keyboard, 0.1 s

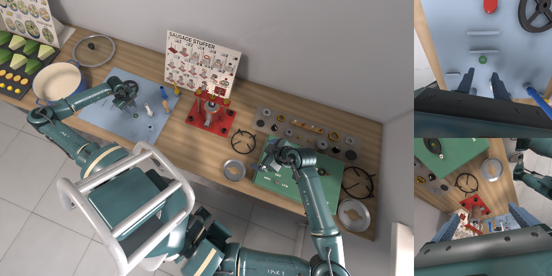R 228 756 223, -27 91 32, -62 10 -78, 110. L -394 976 544, 0 100 0, 61 0 79, 39. Base. Camera 1081, 2 93 36, 100 -2 0

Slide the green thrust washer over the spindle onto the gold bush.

L> a1 f15
